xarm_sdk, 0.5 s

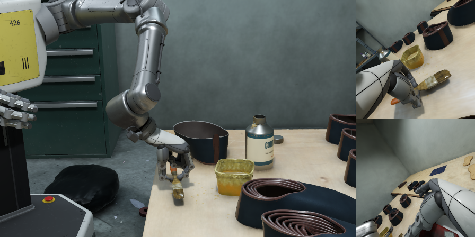R 626 -197 297, 37 86 -35, 92 -38 3, 104, tips 9 -10 133, 25 112 135, 7 113 135, -11 113 131. L 706 152 30, 3 4 -100, -53 -84 -5, 0, tips 18 -38 122, 19 -61 123, 7 -47 70, -11 -45 62. Camera 1698 -729 644, -70 63 -32, 68 74 -3
right.set_servo_cartesian([626.2, -197.4, 297.3, 174.6, -69.2, 72.4])
right.set_gripper_position(850)
right.move_thumb(8.8, -9.9, 133.1)
right.move_index(24.9, 112.2, 134.9)
right.move_middle(6.5, 112.7, 135.4)
right.move_ring(-11.4, 113.1, 131.4)
left.set_servo_cartesian([705.7, 152.0, 30.1, -177.0, -0.1, -32.3])
left.set_gripper_position(0)
left.move_thumb(17.6, -38.1, 122.0)
left.move_index(19.0, -60.7, 123.4)
left.move_middle(6.9, -47.1, 70.2)
left.move_ring(-10.9, -44.9, 61.8)

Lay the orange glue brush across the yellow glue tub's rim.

right.set_servo_cartesian([626.0, -197.6, 297.4, 174.4, -69.2, 72.6])
left.set_servo_cartesian([729.8, 177.5, 121.4, -164.4, 0.0, -39.0])
left.set_gripper_position(1)
left.move_thumb(17.6, -45.1, 119.2)
left.move_index(20.0, -54.7, 120.8)
left.move_middle(6.9, -48.1, 67.9)
left.move_ring(-10.9, -45.2, 60.9)
